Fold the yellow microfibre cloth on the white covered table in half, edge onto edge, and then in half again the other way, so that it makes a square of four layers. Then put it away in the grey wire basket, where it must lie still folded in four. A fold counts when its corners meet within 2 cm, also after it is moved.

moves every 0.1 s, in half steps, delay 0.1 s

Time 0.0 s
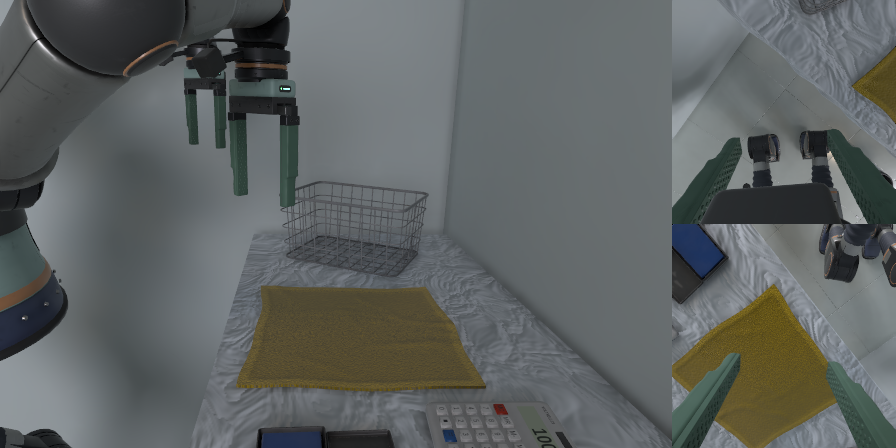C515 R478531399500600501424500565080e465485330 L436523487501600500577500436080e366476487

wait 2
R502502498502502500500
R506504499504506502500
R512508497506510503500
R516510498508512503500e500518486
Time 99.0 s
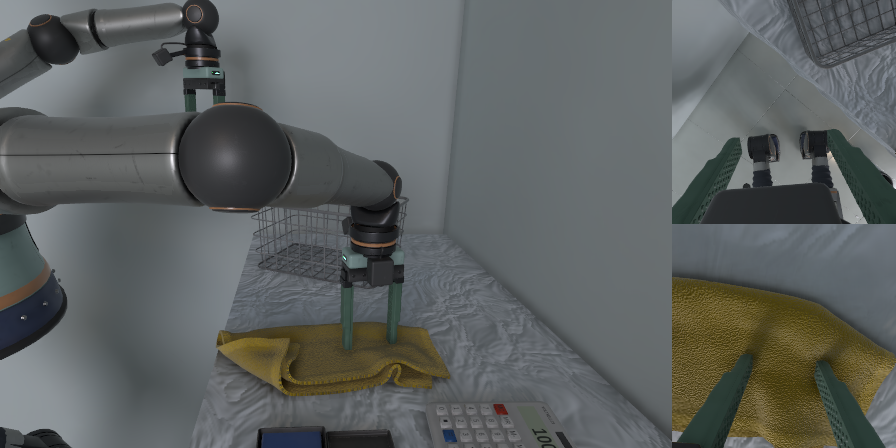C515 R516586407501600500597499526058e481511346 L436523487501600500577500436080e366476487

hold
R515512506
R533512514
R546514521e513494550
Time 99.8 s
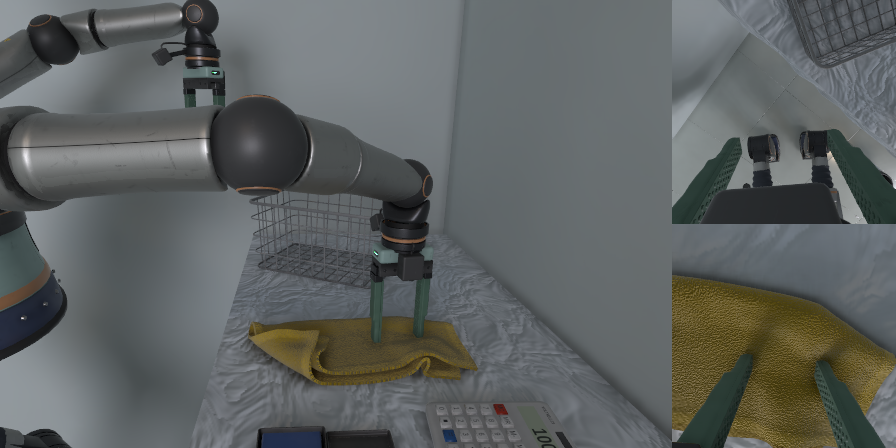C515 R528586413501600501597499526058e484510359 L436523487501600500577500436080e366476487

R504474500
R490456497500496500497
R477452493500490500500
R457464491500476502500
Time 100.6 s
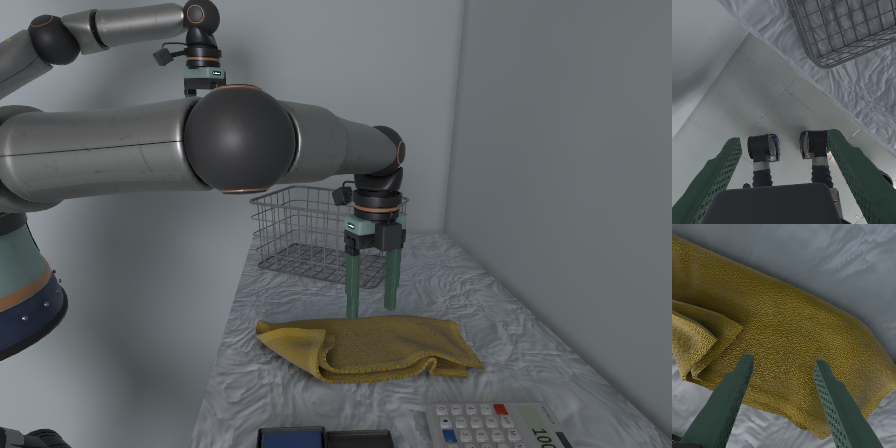C515 R512574409501600500582499557055e481508345 L436523487501600500577500436080e366476487

R433492484500462502500
R449494488500472502500
R465496492500480502500
R484498496500490502503
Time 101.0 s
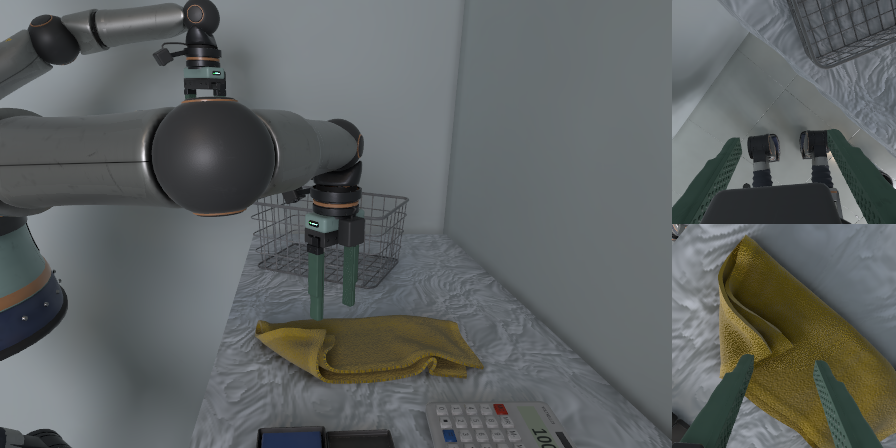C515 R500573406500600500567499575055e478510338 L436523487501600500577500436080e366476487

hold
hold
hold
hold
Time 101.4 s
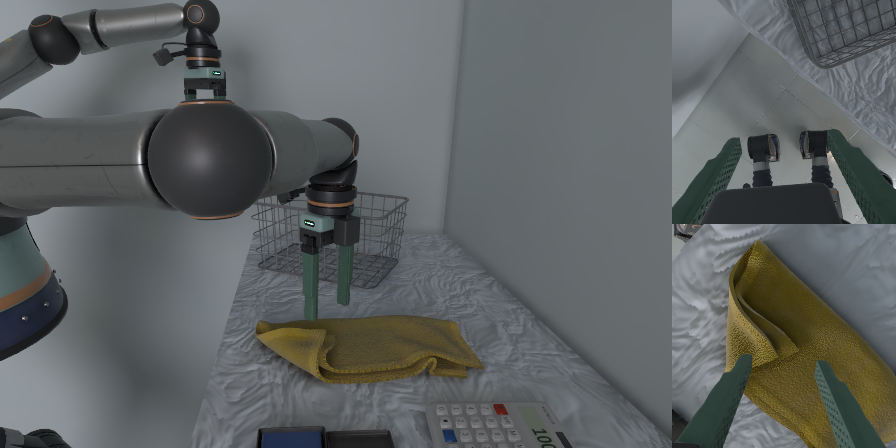C515 R500572406500600500566500575058e478510338 L436523487501600500577500436080e366476487

R500512500496498504500
R500524502491496507500
R502532502489496509500
R502534502489496509500e512492534
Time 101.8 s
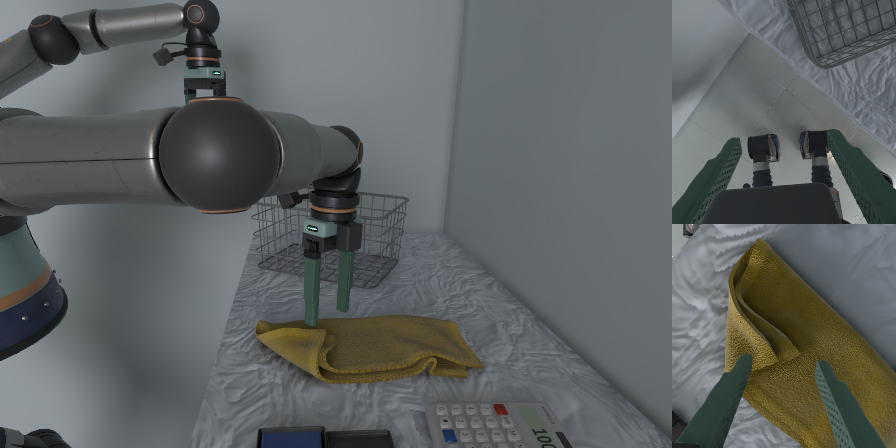C515 R500577407496600495564507577058e480509342 L436523487501600500577500436080e366476487

R502532500e507492523
R502526500e503500508
R500522500
R500520498500500500490
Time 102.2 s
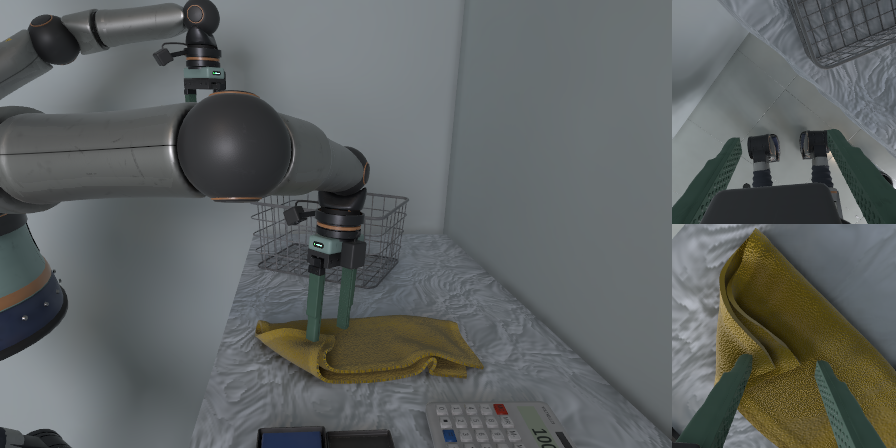C515 R500583407493599492563510577058e481509346 L436523487501600500577500436080e366476487

R496512496
R495504493500500500480
R493502491
R493502491500500500490
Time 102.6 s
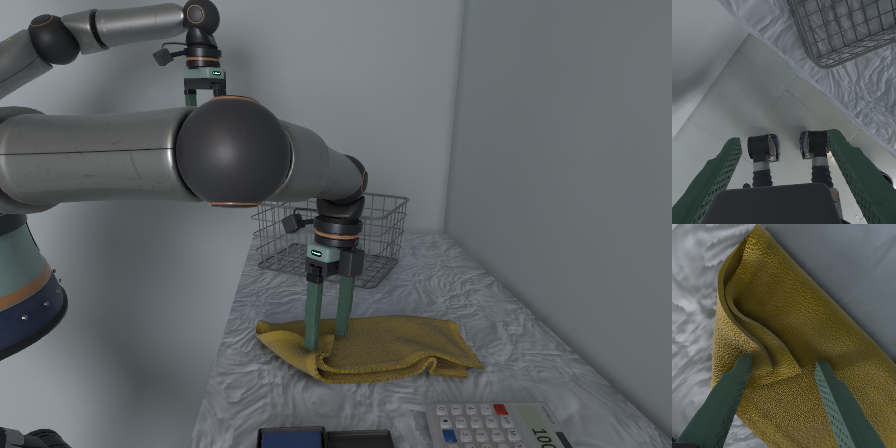C515 R499585405493599492563510577058e481510344 L436523487501600500577500436080e366476487

R493500491500500500490
R493500491500500500490
R493502493500500500490
R493502493500500500490
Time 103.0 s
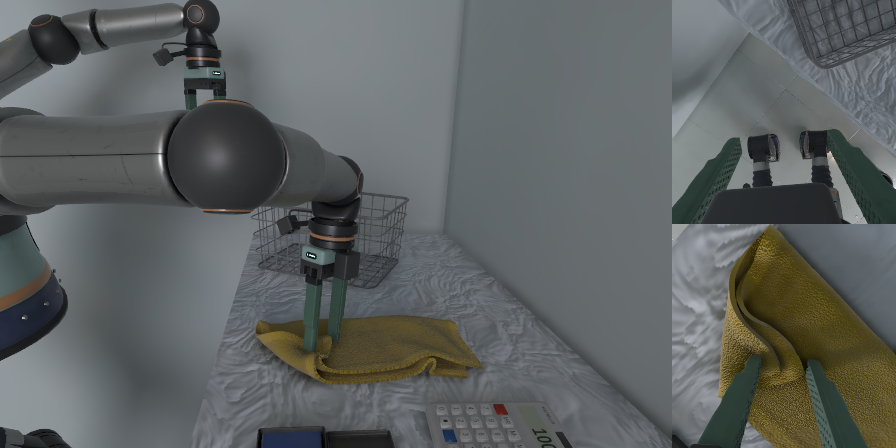C515 R498585403493599492563510577038e480510342 L436523487501600500577500436080e366476487

R493502491500500500490
R495502493500500500490
R496502496500500500490
R496502498500500500490
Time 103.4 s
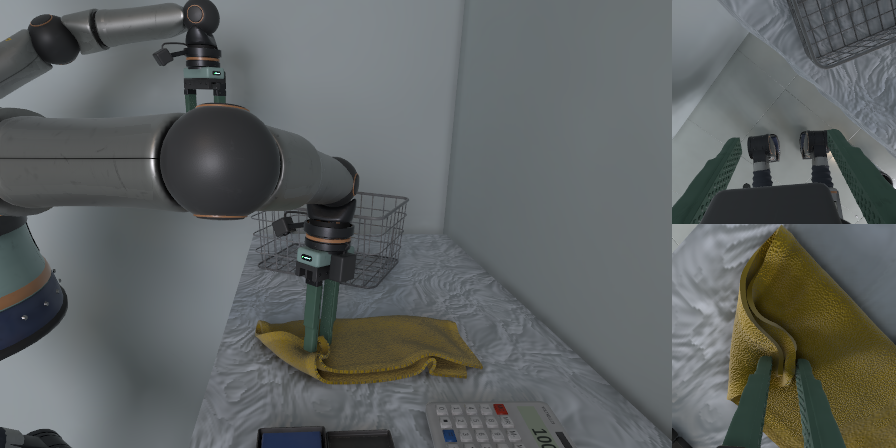C515 R497585402493599492563510577018e479511340 L436523487501600500577500436080e366476487

R498502498500500500491
R500500500500500500494
R502500500500500500495
hold
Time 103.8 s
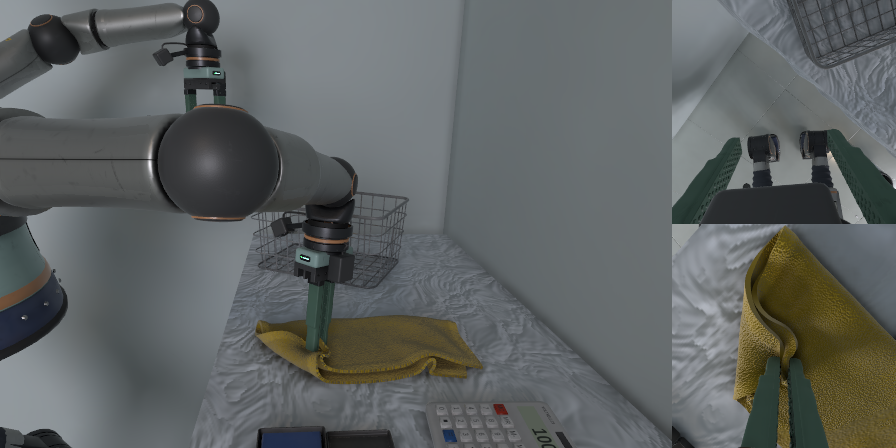C515 R496585402493599492563511577006e479511340 L436523487501600500577500436080e366476487

R500500500
R495486493504500498500
R487470487507500495500
R479464475509500491500
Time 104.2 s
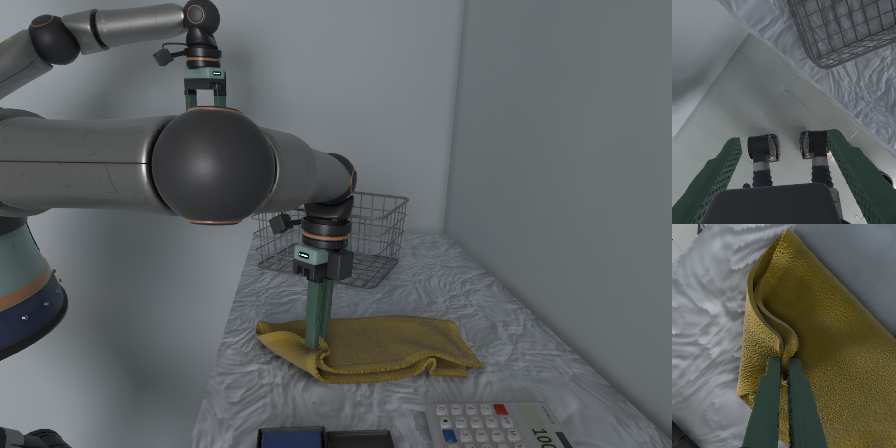C515 R495582400495600494563508577006e477512336 L436523487501600500577500436080e366476487

R473464469511500489500
R466476460515500488500
R463492456517500488500
R464506458515500488500e431560430
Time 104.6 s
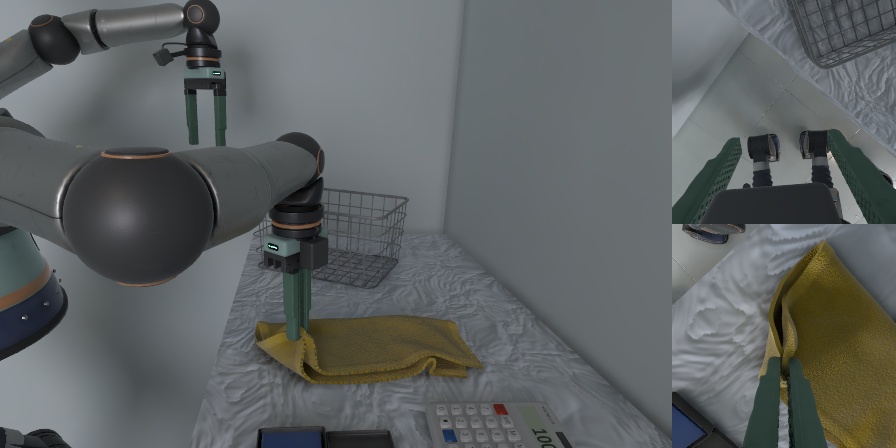C515 R488576392504600506563493577006e466520320 L436523487501600500577500436080e366476487

R472516467513500487500e436554446
R477522473513500489500
R479526473513500491500
R480524478511500491500
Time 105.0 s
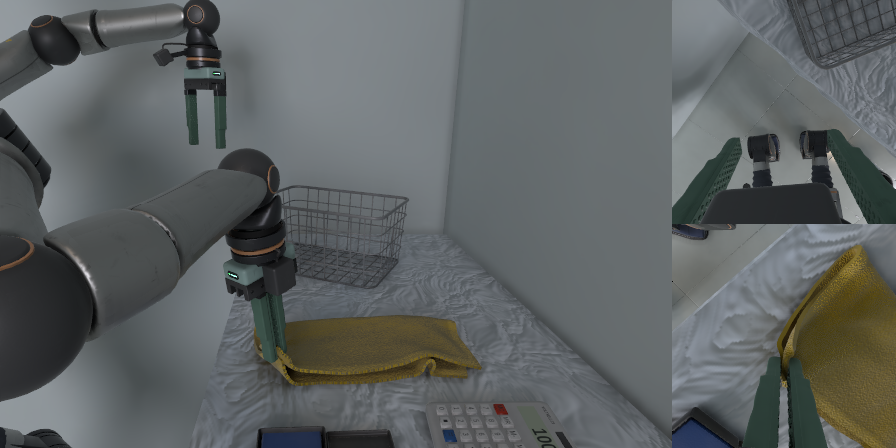C515 R483581385513598516562480576006e452531308 L436523487501600500577500436080e366476487

R484520484509500491526
R491512491
hold
hold
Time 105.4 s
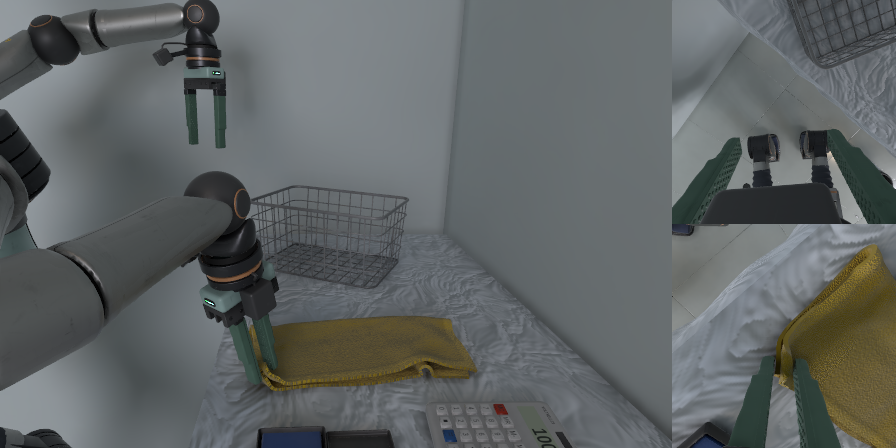C515 R480584382517597520561474575027e444534305 L436523487501600500577500436080e366476487

hold
hold
R500496500
R498482498498500504500
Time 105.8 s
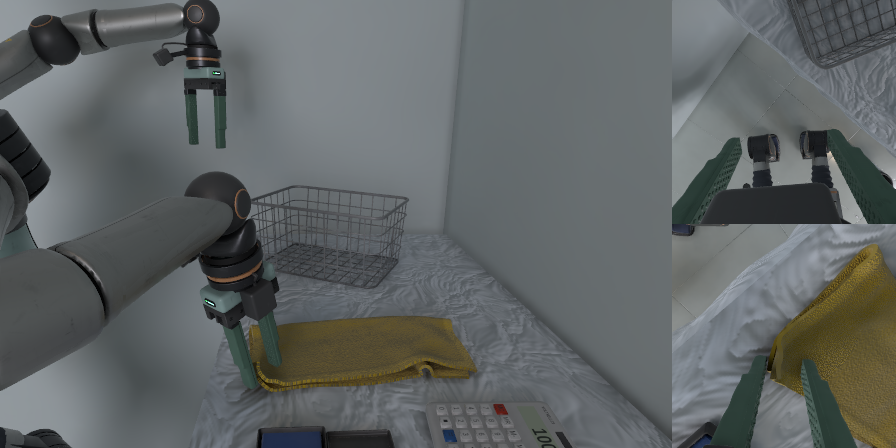C515 R480583382517597520561474575032e444534305 L436523487501600500577500436080e366476487

R496468498493502507503
R496464502491506507500
R495468509491514507504
R496478518493526507500e547482527
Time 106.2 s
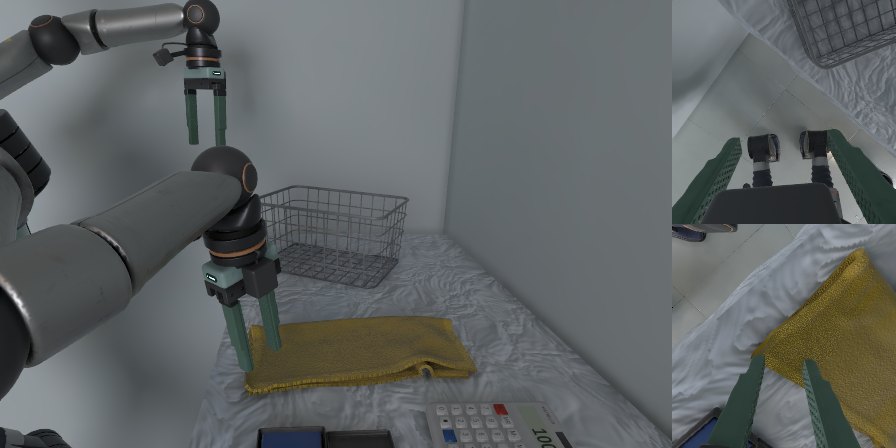C515 R479576383512598514566482573039e451530308 L436523487501600500577500436080e366476487

R497490524495536506505e545482527
R497498528498542504500
R497500530498542504504
R496500532498542504500
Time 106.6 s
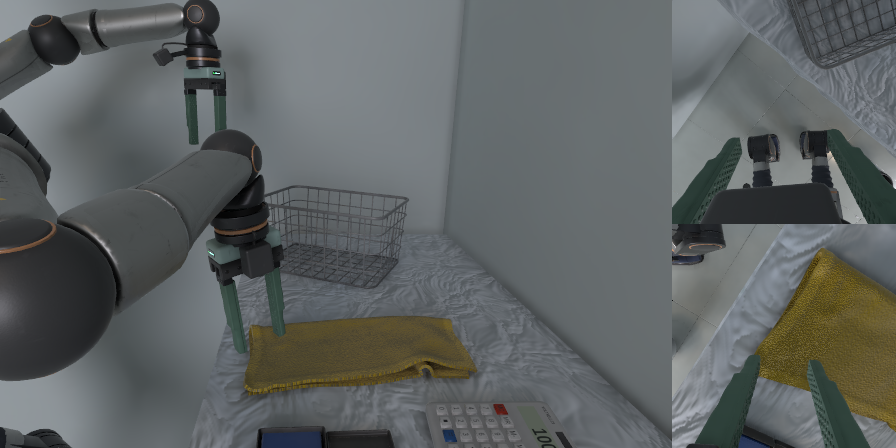C515 R479575389512599507585486550048e461525315 L436523487501600500577500436080e366476487

R496500532500542504503
R497500530500540504500
R497500526498536502500
R498500520498526502500
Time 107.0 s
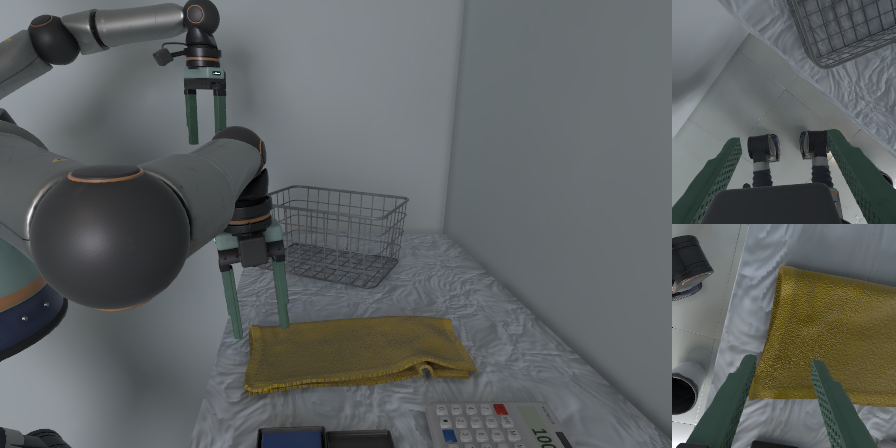C515 R478575396511599502597489523051e469518323 L436523487501600500577500436080e366476487

R497500512500516502500
R499500506502508500500
R500500502
R500500500500500500500
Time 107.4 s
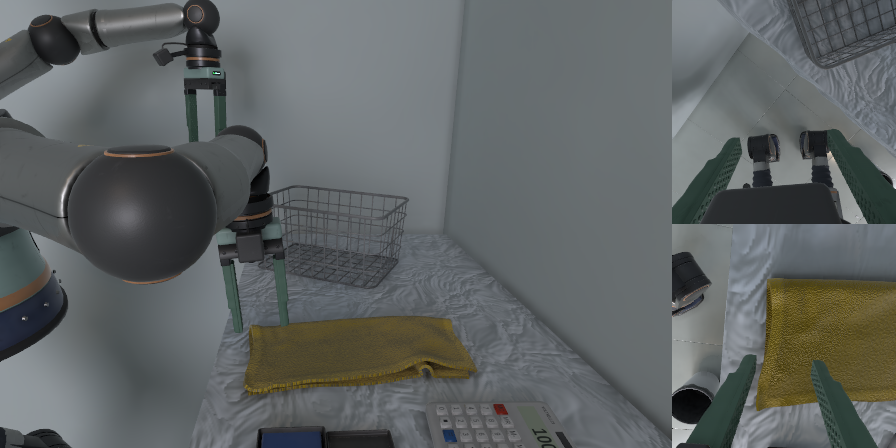C515 R478575397511599502598489516051e471517325 L436523487501600500577500436080e366476487

hold
R498504500
R492518497500502496500
R487534492501502492500
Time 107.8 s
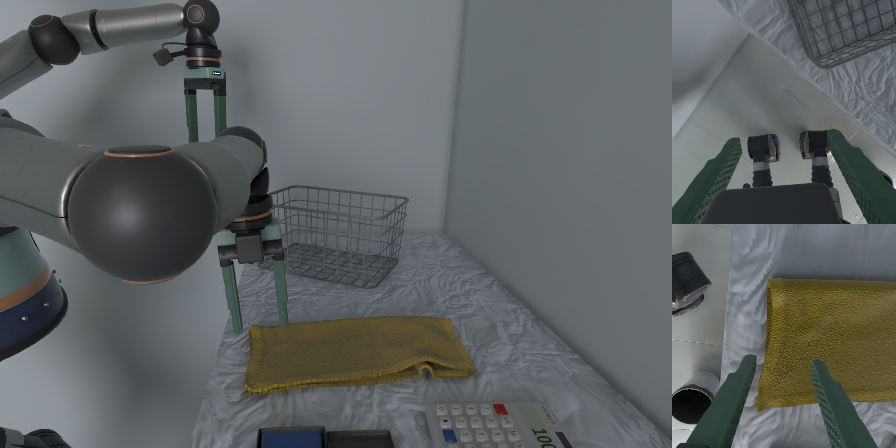C515 R477577397511599502598488515051e470517325 L436523487501600500577500436080e366476487

R485540492501502490500
R485540492503502492500
R491534495
R498528498500500498493
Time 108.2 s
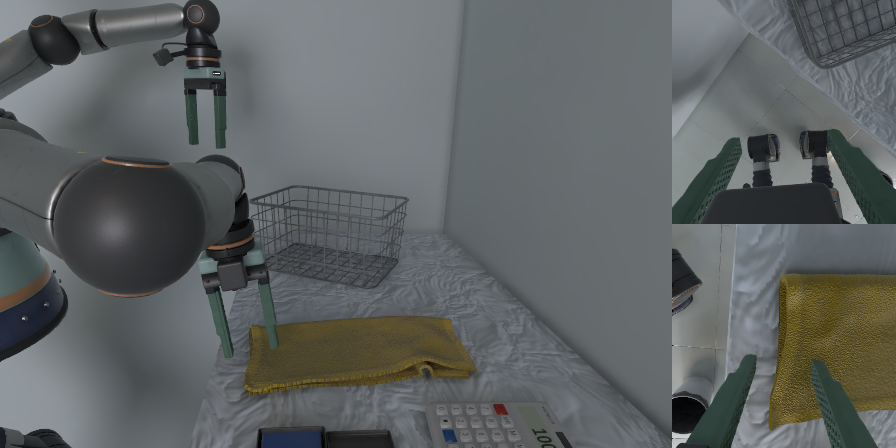C515 R474585395517599503598483514051e469519323 L436523487501600500577500436080e366476487

R504516500
R508506501500500500485
R512506501
R512506501500500500481
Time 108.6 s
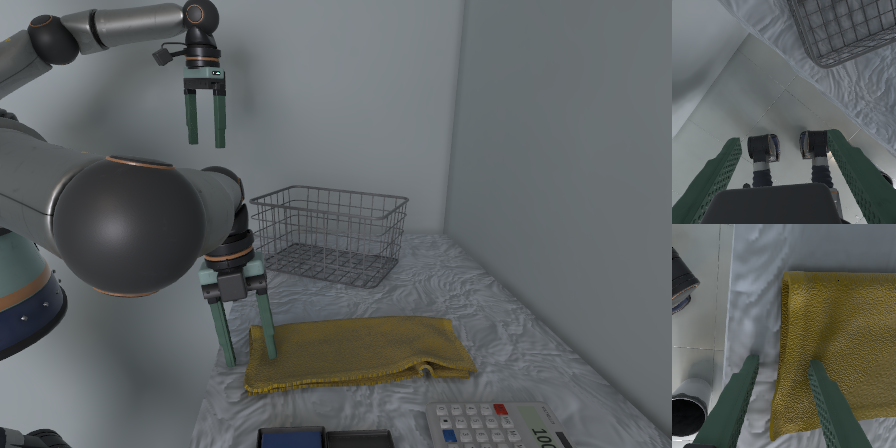C515 R475587396517599503598483514037e469519323 L436523487501600500577500436080e366476487

R512504503
R512504501500500500491
R512504501
R510504501500500500490
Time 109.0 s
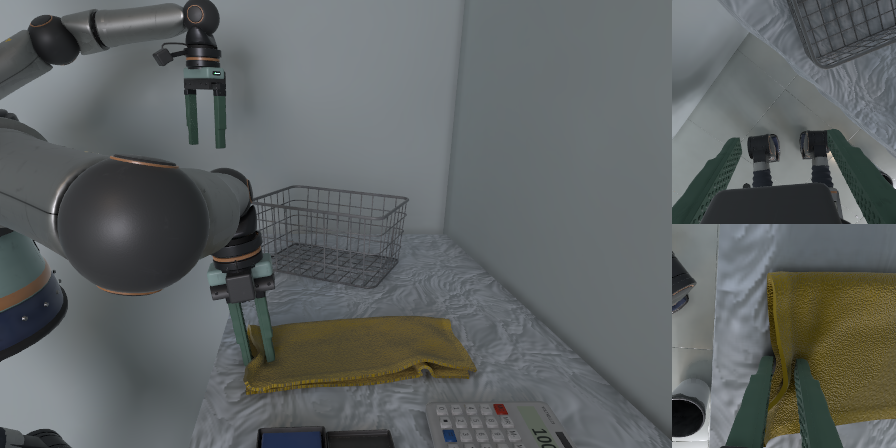C515 R477587396517599503598483514019e470519324 L436523487501600500577500436080e366476487

R510504501
R508506501500500500495
R508506501500500500495
hold
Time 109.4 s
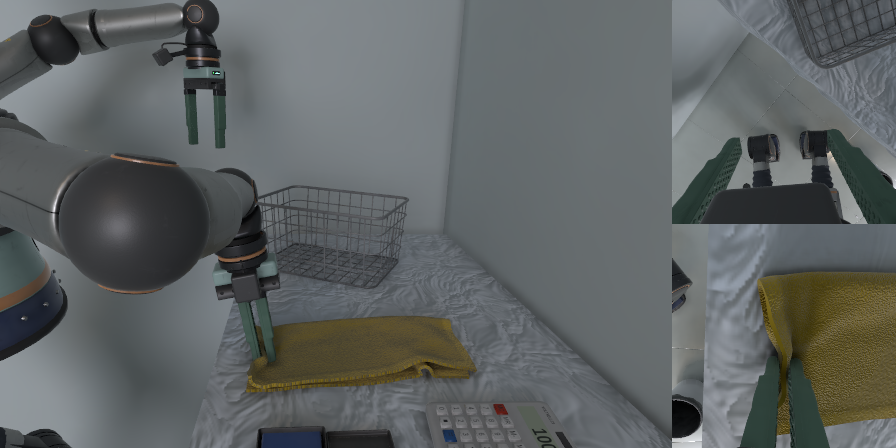C515 R479587396518598503597482514007e470519324 L436523487501600500577500436080e366476487

hold
hold
R506488501
R508468501500500498500
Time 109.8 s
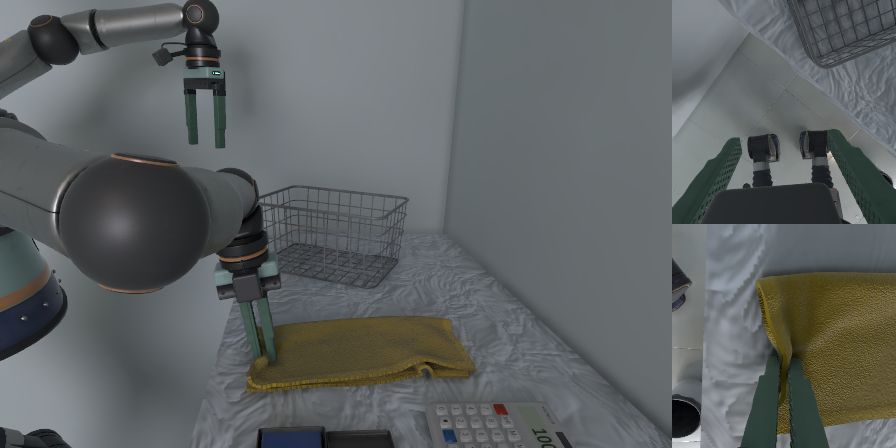C515 R480586396517598503597482514007e470519324 L436523487501600500577500436080e366476487

R510446503
R508428503500500496500
R508418505499500494500
R505416507499500492500
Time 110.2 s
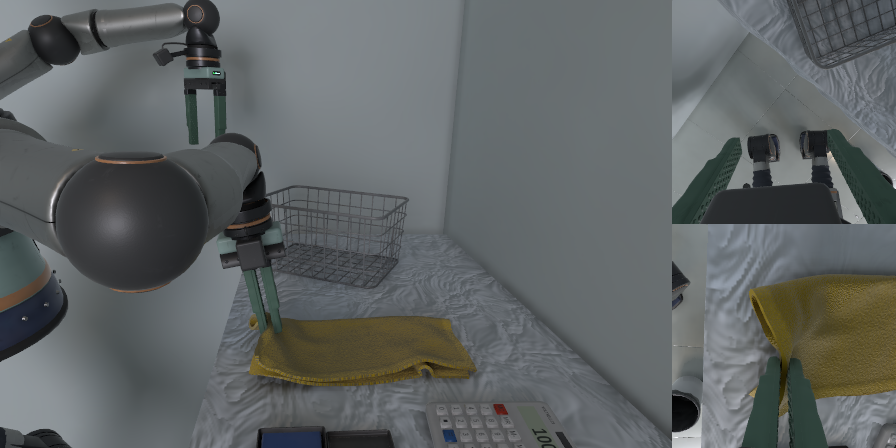C515 R481572397520598503597479514007e470517324 L436523487501600500577500436080e366476487

R501418508501500492500
R497420508501500490500
R497422508501500490500
R495428508501500490500
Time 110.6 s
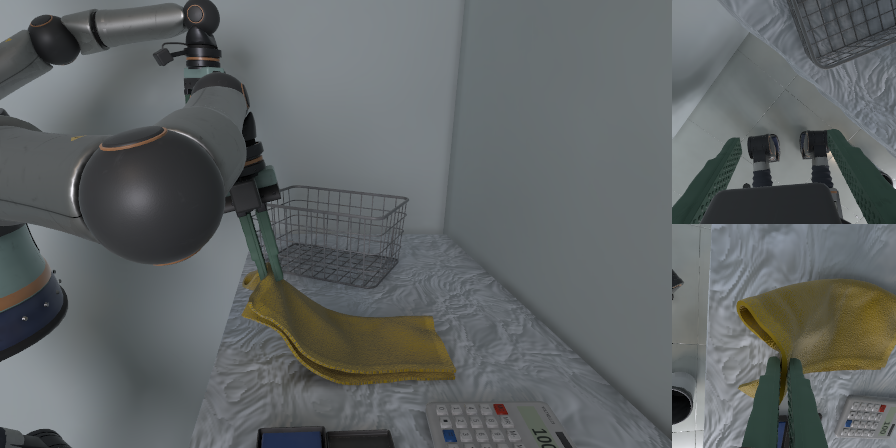C515 R481554399527596504595472513007e472513327 L436523487501600500577500436080e366476487

R495434508501500492500
R493440507501500492500e508468521
R495452506501500494500e504470515
R496462504501502494500
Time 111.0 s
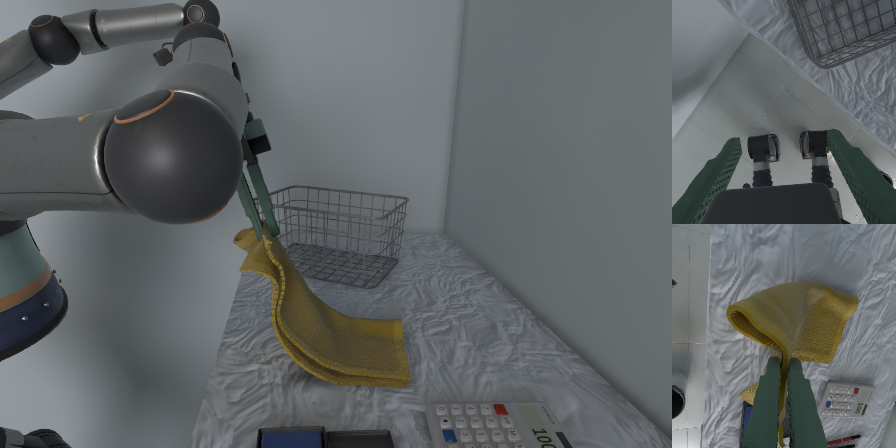C515 R480541400533594505593467513006e474508331 L436523487501600500577500436080e366476487

R498480502
hold
hold
hold
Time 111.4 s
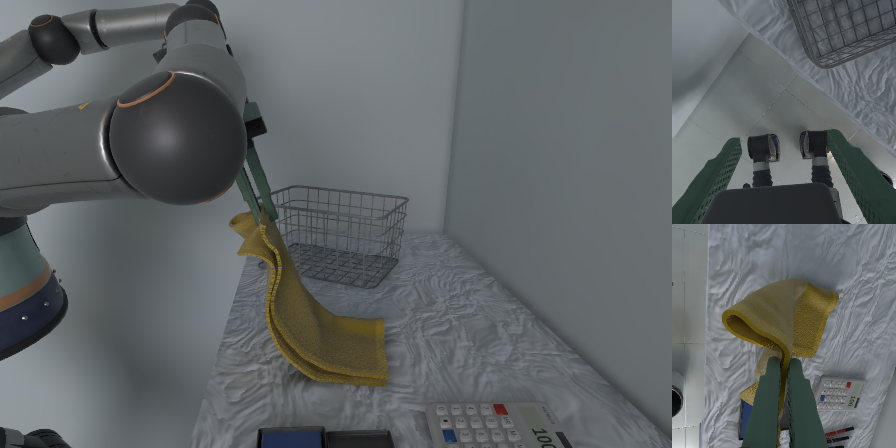C515 R479538400534594505593466512006e475506332 L436523487501600500577500436080e366476487

hold
hold
hold
hold
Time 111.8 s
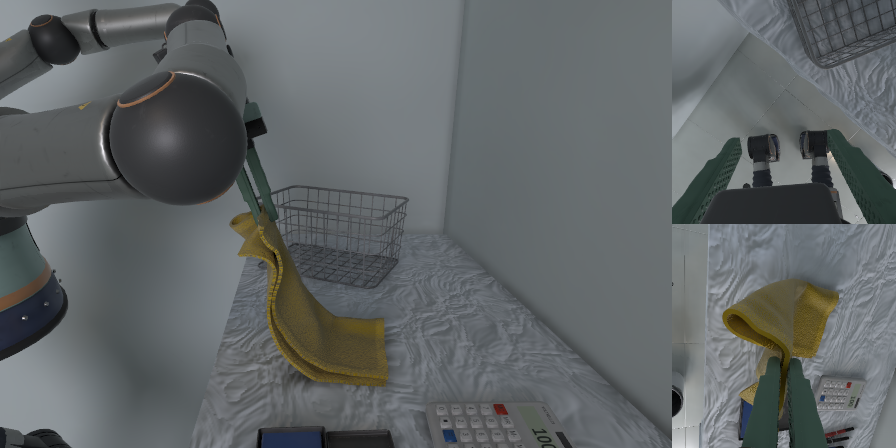C515 R479538400534594505593466512006e475506332 L436523487501600500577500436080e366476487

hold
hold
R502516504498502504500
R505536511495504509500
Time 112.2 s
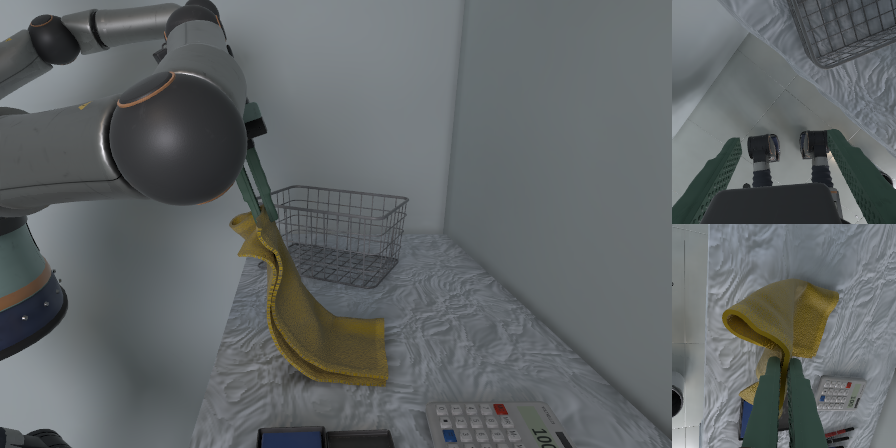C515 R479539401533594504594467512006e475506333 L436523487501600500577500436080e366476487

R511550513494508513500
R517558512496510518500
R531558508499510524500
R548554503501510526500
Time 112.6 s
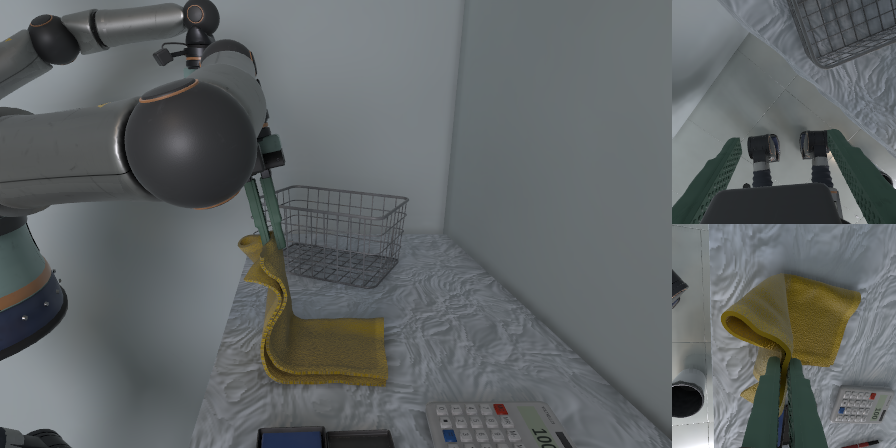C515 R484551403519598499598481507006e476508334 L436523487501600500577500436080e366476487

R557550498503510527500
R557546498503508525500
R557542498502506520500
R555540498502504516500
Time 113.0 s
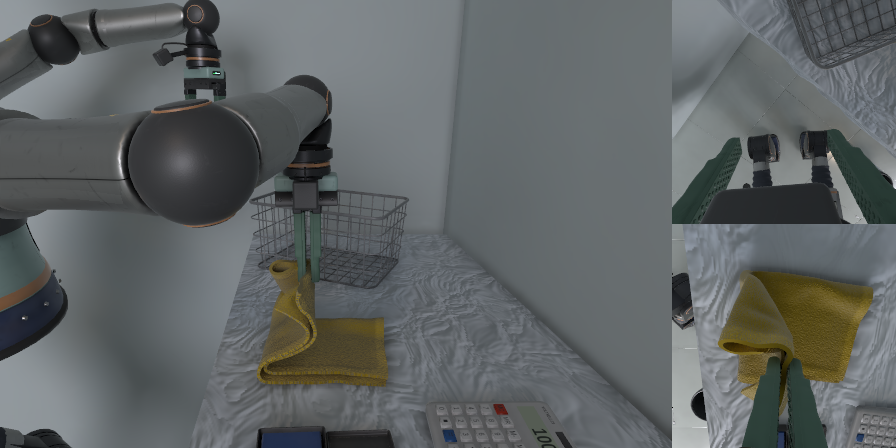C515 R496562403500600500600500501006e477510335 L436523487501600500577500436080e366476487

R555542498502504514500
R555542498500506514500
R544538499500504514500
R534536500501502512500e509492525
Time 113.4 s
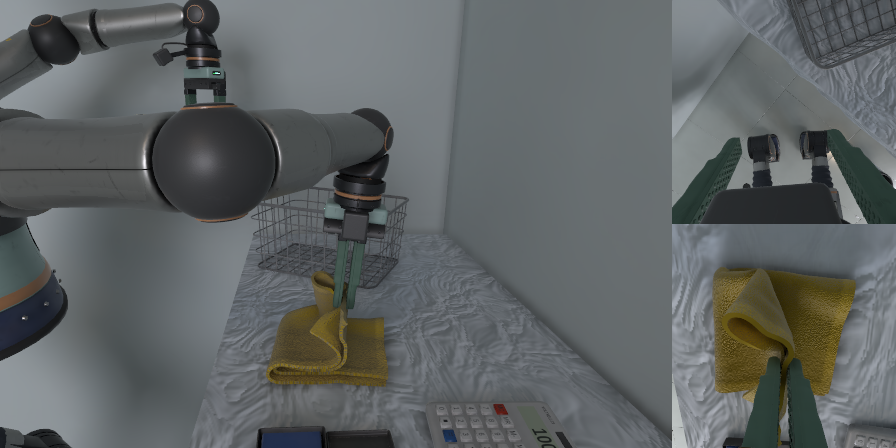C515 R507571403488599500599512497006e479511340 L436523487501600500577500436080e366476487

R526538499501502510500e511496527
R522536498501500508500
R516536498501500508500
R512528499501500506500
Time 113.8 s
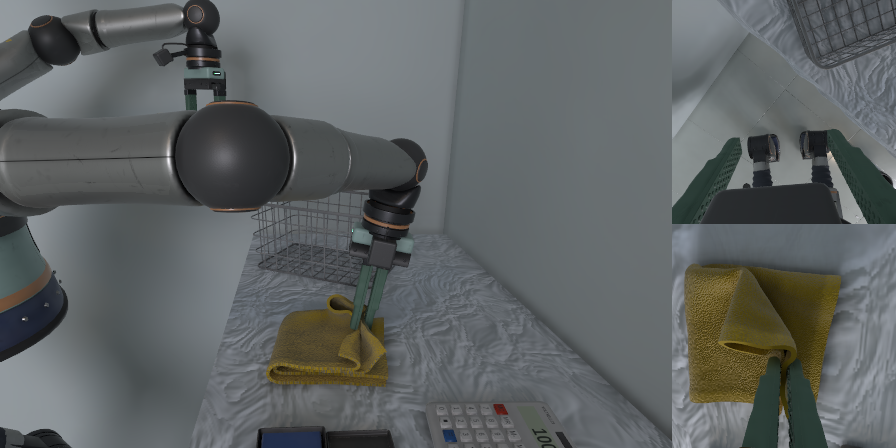C515 R513579402481598501598519497006e481511346 L436523487501600500577500436080e366476487

R506516501500500504500
hold
hold
hold
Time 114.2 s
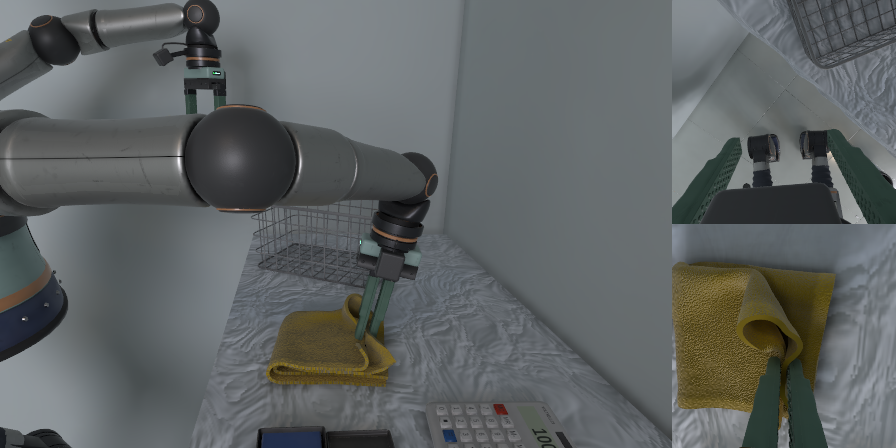C515 R513581403479598501598521497006e482511347 L436523487501600500577500436080e366476487

hold
hold
hold
hold
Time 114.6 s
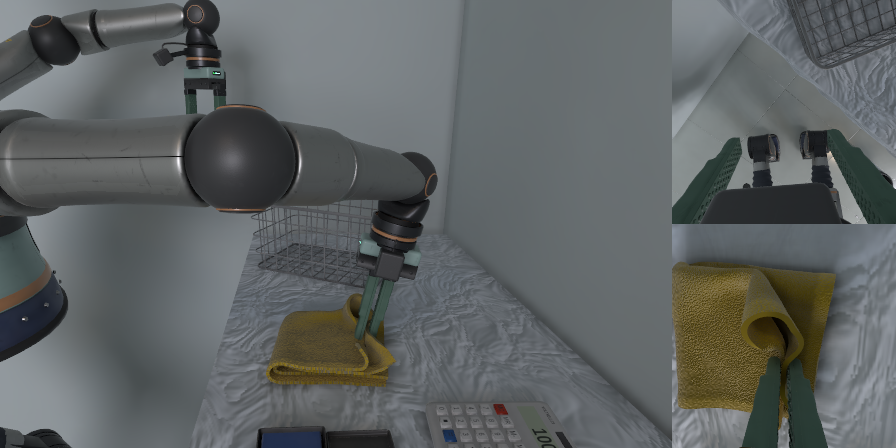C515 R513581403480598501598520497006e482511347 L436523487501600500577500436080e366476487

hold
R500500500501500508500
R500502500500500518500
R502502500499500526500
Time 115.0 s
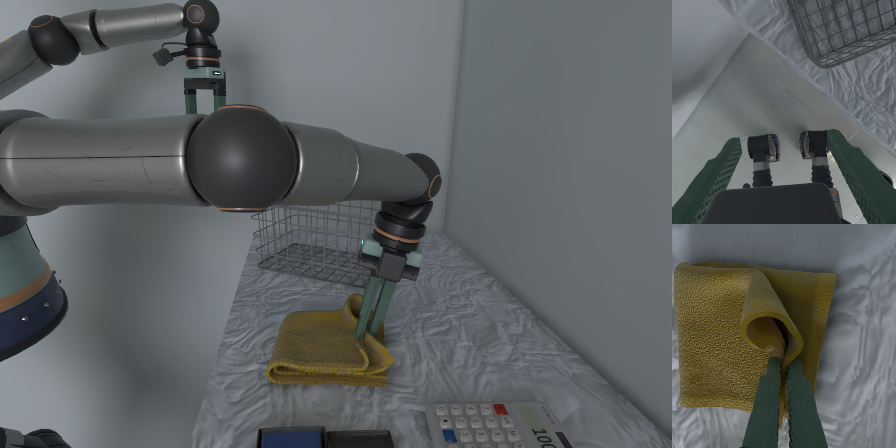C515 R513581403473596501596527497006e482511350 L436523487501600500577500436080e366476487

R502502500501500530500
R500502500501500526500
R500502500502500518500
R500500500501500510500
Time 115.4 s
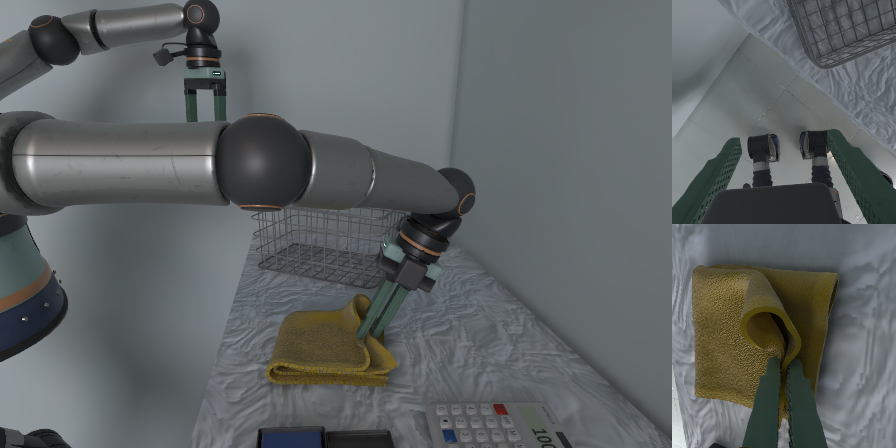C515 R514582403456590502590544497006e484514359 L436523487501600500577500436080e366476487

hold
hold
hold
R500498498500500500538
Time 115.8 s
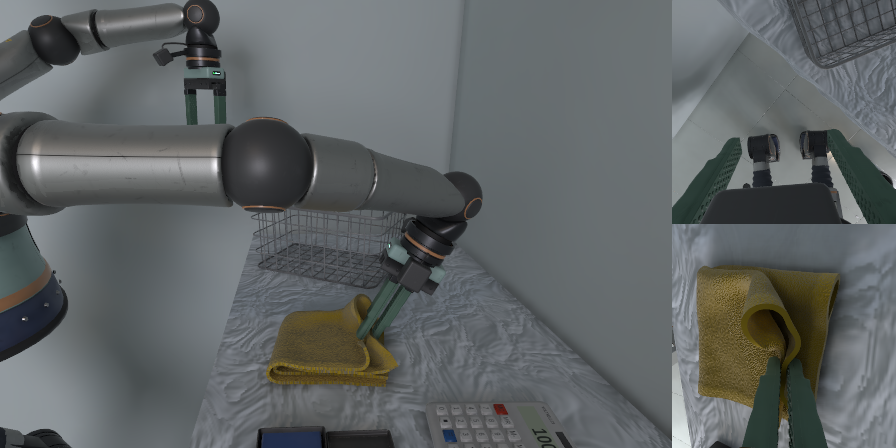C515 R514581403454589501589546497006e485514360 L436523487501600500577500436080e366476487

R500492500
R500484500500500500535
R504470500
R506458499500500498520
